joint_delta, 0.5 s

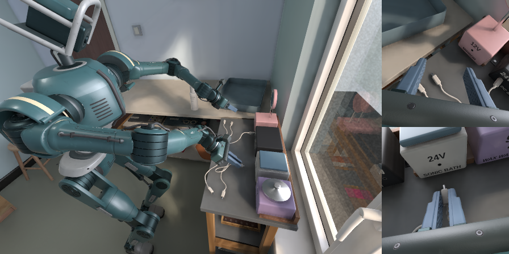R joints 85 1 -122 77 36 -65 -68, 594 5 46, 75 -9 -65, -12 -99 0, 11. L joints 68 54 -84 104 -154 79 92, 569 336 123, 63 39 -67, 54 -84 1, 60. Torso joints 347. Base. Camera 537 -511 620, -19 78 -59, 98 16 -10

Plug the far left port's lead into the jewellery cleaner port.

R489490505428509547460495 B500500500
